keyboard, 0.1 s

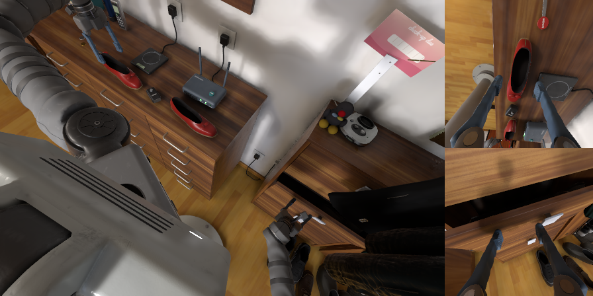R 437 967 187, 68 55 49, 62 -8 -78, 78. L -411 661 751, 15 98 -11, 60 0 80, 76. Camera 1621, 8 89 45, 100 -9 0

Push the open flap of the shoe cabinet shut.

R> d5 r2 w6 x1 L> r5
